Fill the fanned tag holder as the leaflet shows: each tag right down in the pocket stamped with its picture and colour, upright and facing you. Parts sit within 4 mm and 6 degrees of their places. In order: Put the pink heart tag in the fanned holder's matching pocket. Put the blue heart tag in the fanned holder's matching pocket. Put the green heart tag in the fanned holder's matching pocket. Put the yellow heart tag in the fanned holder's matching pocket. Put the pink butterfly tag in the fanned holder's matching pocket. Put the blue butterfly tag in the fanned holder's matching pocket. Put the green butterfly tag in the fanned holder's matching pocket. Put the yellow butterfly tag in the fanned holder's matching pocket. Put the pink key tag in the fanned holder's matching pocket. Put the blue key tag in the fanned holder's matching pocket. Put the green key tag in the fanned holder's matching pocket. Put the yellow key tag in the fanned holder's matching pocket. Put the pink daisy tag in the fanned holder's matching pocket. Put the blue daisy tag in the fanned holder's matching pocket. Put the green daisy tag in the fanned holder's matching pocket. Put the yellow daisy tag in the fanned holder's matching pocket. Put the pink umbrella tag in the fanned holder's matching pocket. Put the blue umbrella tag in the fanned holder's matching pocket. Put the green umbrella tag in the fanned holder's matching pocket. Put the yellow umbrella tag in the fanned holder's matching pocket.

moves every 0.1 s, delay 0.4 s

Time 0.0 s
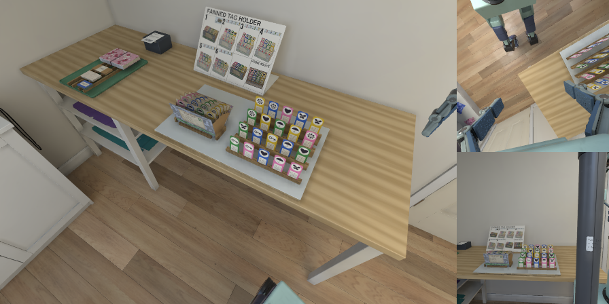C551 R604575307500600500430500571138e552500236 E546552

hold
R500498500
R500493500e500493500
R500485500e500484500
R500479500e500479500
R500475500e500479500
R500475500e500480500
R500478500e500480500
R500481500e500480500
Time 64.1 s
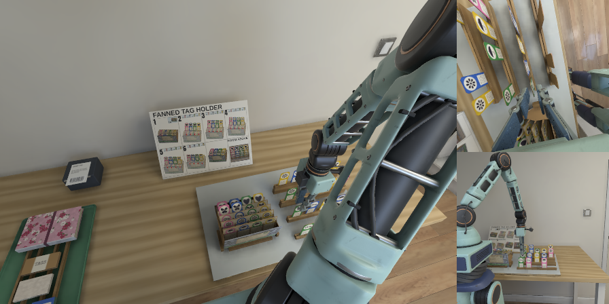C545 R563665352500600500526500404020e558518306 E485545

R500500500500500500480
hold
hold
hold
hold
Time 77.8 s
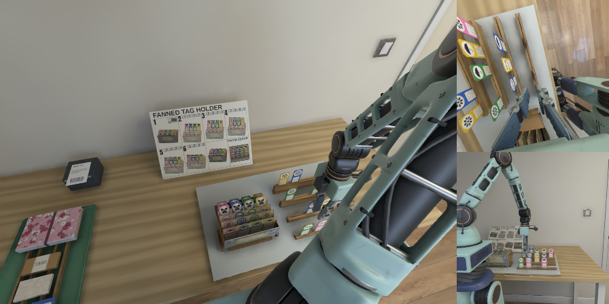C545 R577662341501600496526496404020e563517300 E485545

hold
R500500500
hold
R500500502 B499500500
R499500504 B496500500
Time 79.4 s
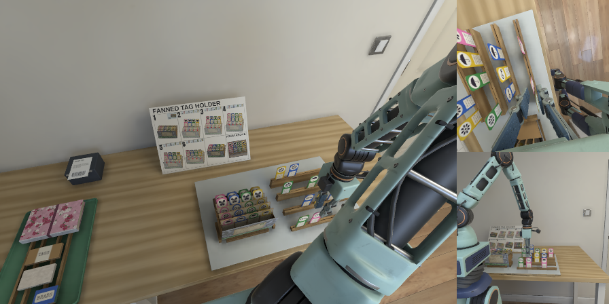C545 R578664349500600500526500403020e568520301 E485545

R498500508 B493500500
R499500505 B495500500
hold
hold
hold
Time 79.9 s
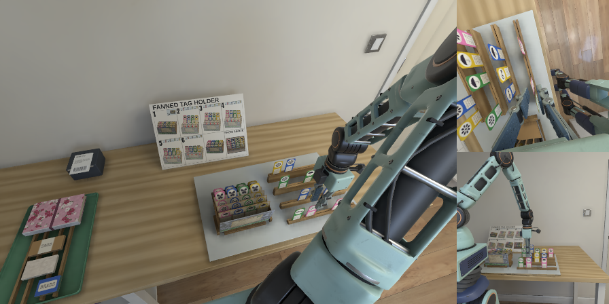C545 R577664354500600500526500404020e567522304 E485545

R500508500
R499515501
R499517502
R500514501
R499508500
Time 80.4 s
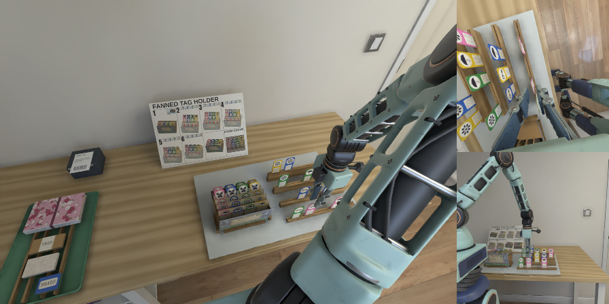C545 R576664355500600500526500404020e568522305 E485545

hold
hold
R501500500500500500480
R501500500
hold
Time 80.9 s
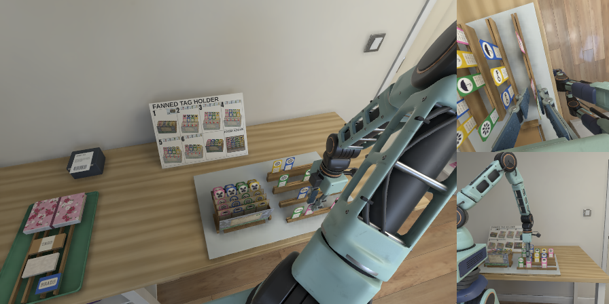C545 R576671356500600500526500404020e569526310 E485545

hold
hold
hold
hold
hold
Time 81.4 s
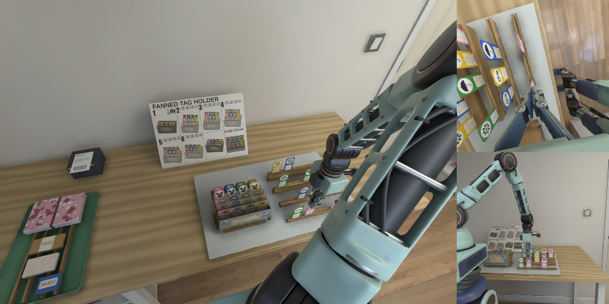C545 R576671356500600500526500404001e569526310 E485545

R500486500
R500471500
R499458500
R497453500499500500500
R489451501498500500500
R479455503497500500500
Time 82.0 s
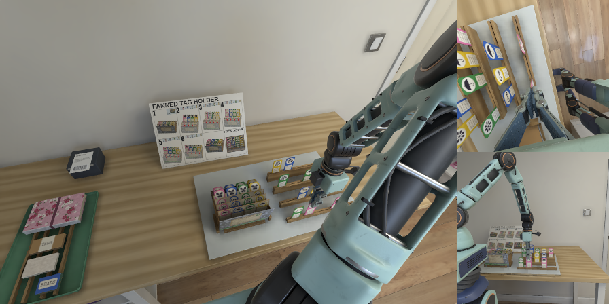C545 R576667356500600500526500403000e569525308 E485545

R466468506494500499500
R454481509493500499500
R448493510492500499500
R448498509492500499500
R448500509493500499500
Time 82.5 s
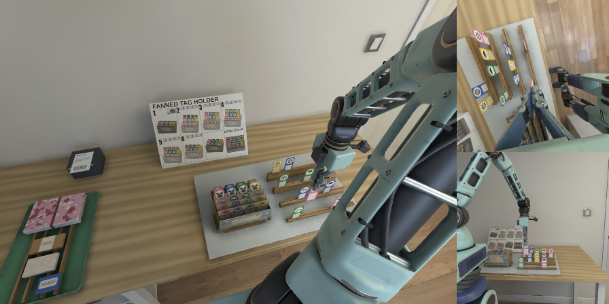C545 R570643357501600498526498403000e558513296 E485545

R447500509493500498500
R448499508493500498500
R448499508493500499500
R448500509493500499500
R447500509493500499500
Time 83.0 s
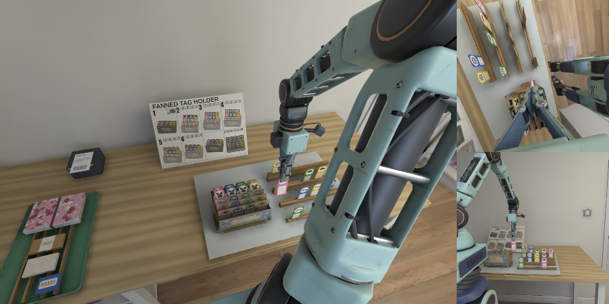C545 R539639362505598482526481405000e547515307 E485545

R448499509493500499500
R448500508493500499500
R449505506493500498500
R454511503493500498500
R471517498
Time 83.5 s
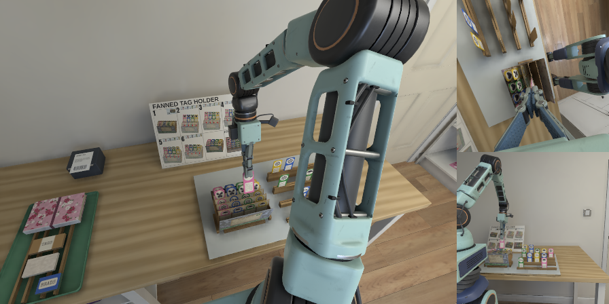C545 R513639366508595470525469408000e539521320 E485545

R489521493499501501500
R499514493
hold
hold
hold
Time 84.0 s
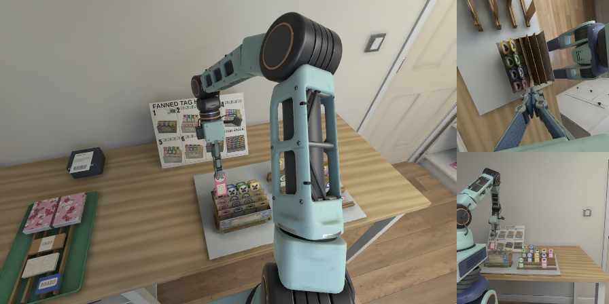C545 R491644367512591460524458412000e527533334 E485545

R500506500
R500511499
R501514497
R502515495e503506505
R502519492
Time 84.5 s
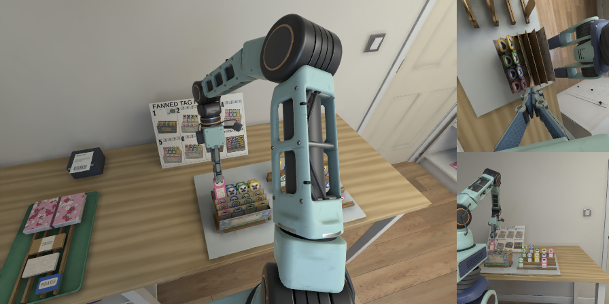C545 R491647366510591460524459412000e527534335 E485545

R503523490
R503523490
R502520492
R501512495
R500506498500499500514
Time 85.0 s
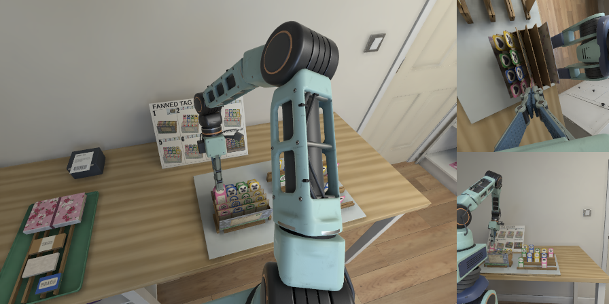C545 R492657363510591460524458412000e528537338 E485545

hold
hold
hold
hold
hold
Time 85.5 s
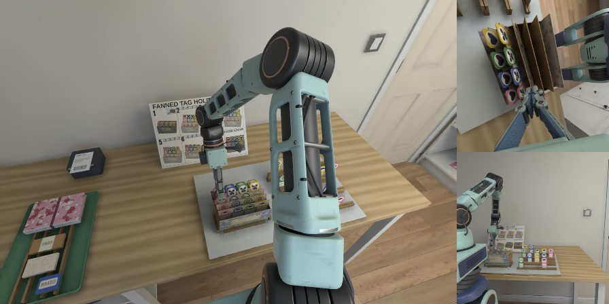C545 R493663360510591460524458412011e528539339 E485545

R499489505
R501478510
R515478512503500501500
R533485511505501501500
R546493508506501502500
R549501505507500502500
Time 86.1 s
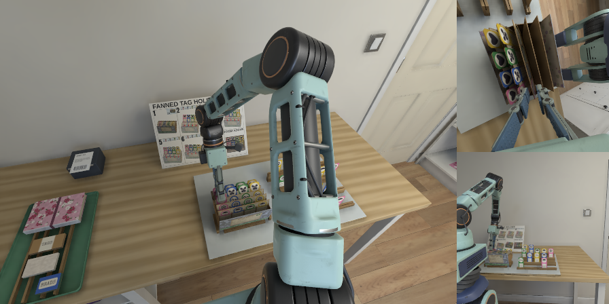C545 R492660361510591460524459412020e528537338 E485545

R551504505508500502500
R551503505508500501500
R551503505507500501500
R551504504507500502500
R551504505508500502500
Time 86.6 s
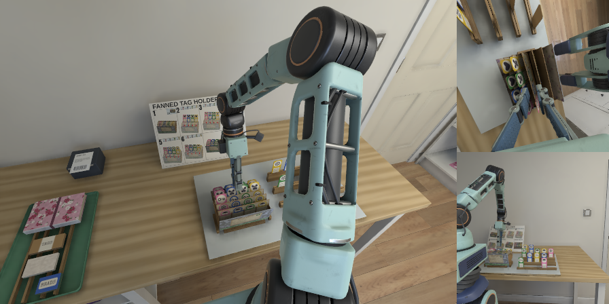C545 R513655366507595470525469408020e540529328 E485545

R550503504508500501500
R550503504507500501500e526498484
R550504505507500502500
R550504505508500502500
R547504504508500501500
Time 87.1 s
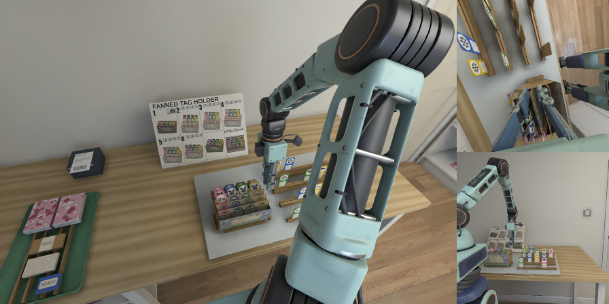C545 R538657369504598483526482405020e551525321 E485545

R536506503506500501500
R524508502
R511505502502500500500
hold
R500500500500500499500
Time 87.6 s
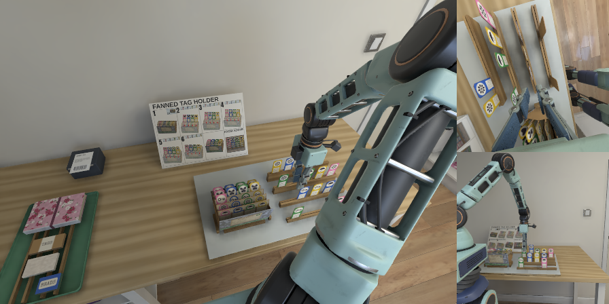C545 R565659371500600497526497403020e565525312 E485545

hold
hold
R500507499
R500515499
R500517500
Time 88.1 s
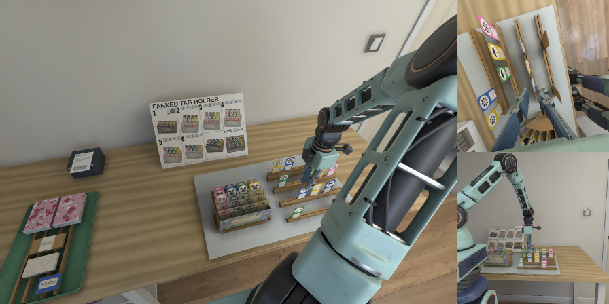C545 R572661372500600500526500403020e569527312 E485545

R499514501
R500508500
hold
hold
R500500500500500500480
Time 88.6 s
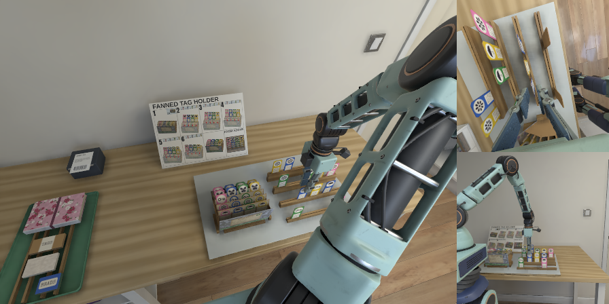C545 R572666372500600500526500403020e569529314 E485545

hold
hold
hold
hold
hold
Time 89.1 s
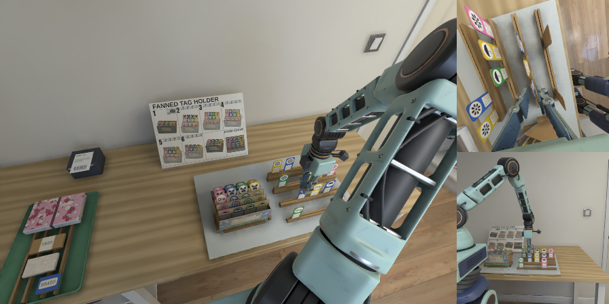C545 R572668372500600500526500403017e570531315 E485545

hold
hold
R500487500
R499472500
R494458500
R488454500498500500500
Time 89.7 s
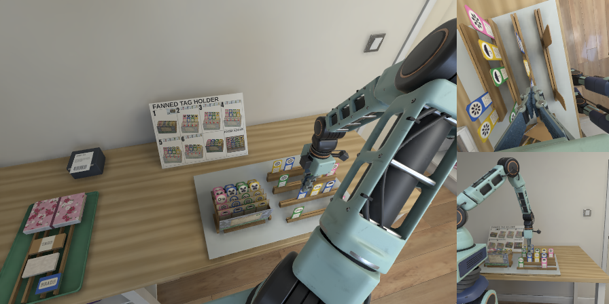C545 R572668372500600500526500403000e570531315 E485545

R475460500495500499500
R462470501493500499500
R452481502491500498500
R448490502491500498500
R446495501491500498500
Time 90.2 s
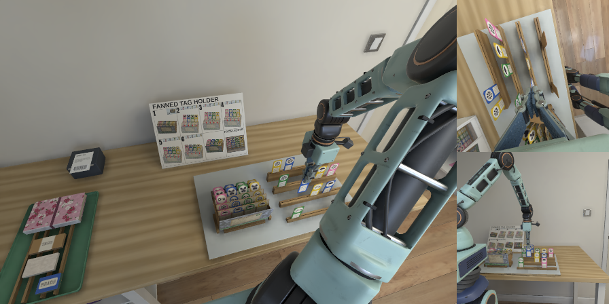C545 R569652372501600499526499403000e565522308 E485545

R446495501491500498500
R448495501491500498500
R447496501490500498500
R447496501491500498500
R447497501491500498500
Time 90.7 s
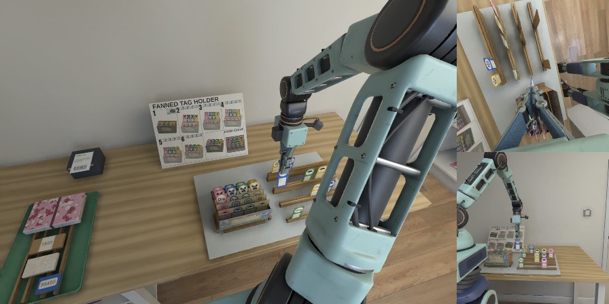C545 R544642372504599484526484405000e552520313 E485545

R449501499491500499500e480521526
R454507496492500499500e481522524
R471515493495500499500
R489520491
R499514493
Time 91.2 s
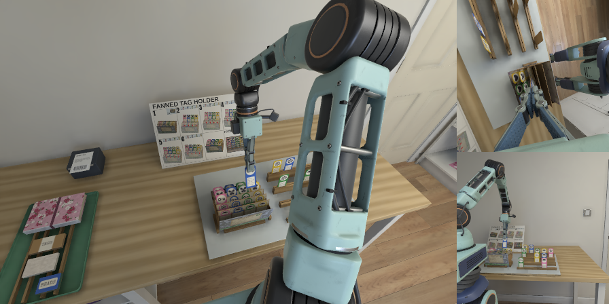C545 R515640373509594467525466409000e539527327 E485545

hold
hold
R500500500
R500501500
R501506500
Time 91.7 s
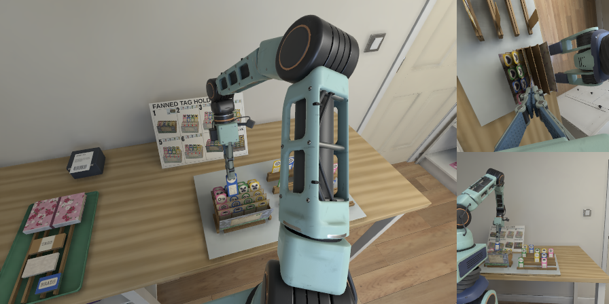C545 R502646369511591460524458412000e533534335 E485545

R501512499
R501514497
R501514495
R502519492
R503524490
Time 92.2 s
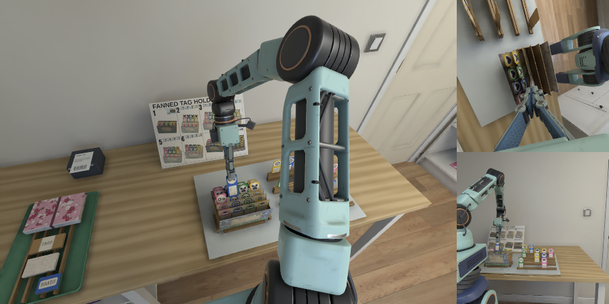C545 R502648369511591460524459412000e534534335 E485545

R503523490
R502519492
R501511495
R501505498500501500514
R500502500
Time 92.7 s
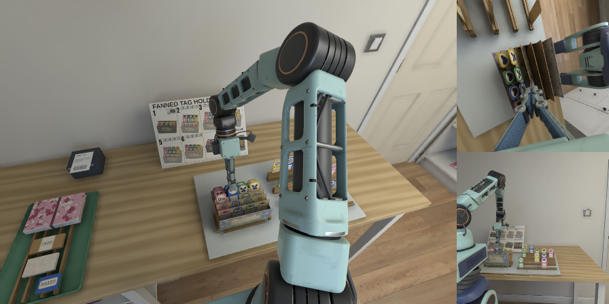C545 R503658365510591460524459412000e534537337 E485545

hold
hold
hold
hold
R499487505
